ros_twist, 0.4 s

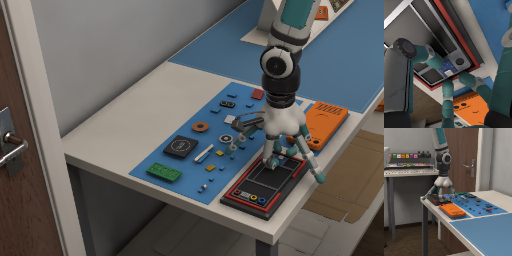R 462 174 18, 0 0 -100, 20 -98 0, 32, tips 0 -23 133, 107 -35 134, 15 20 133, -14 19 132, -110 -36 132. Base. Camera -211 1068 874, 60 -57 -57, -72 -69 -6

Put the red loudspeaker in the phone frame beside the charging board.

twist: {linear: {x: -0.001, y: -0.001, z: 0.023}, angular: {x: 0.00, y: 0.00, z: 0.00}}
gripper: {position: 0.031}
thumb: {thumb_x: 0.000, thumb_y: 0.000, thumb_z: 0.000}
index: {index_x: 0.011, index_y: -0.003, index_z: -0.010}
middle: {middle_x: -0.003, middle_y: -0.001, middle_z: 0.001}
ring: {ring_x: 0.000, ring_y: 0.000, ring_z: 0.000}
little: {little_x: -0.006, little_y: -0.004, little_z: -0.006}
cmd_vel: {linear: {x: 0.000, y: 0.000}, angular: {z: 0.000}}
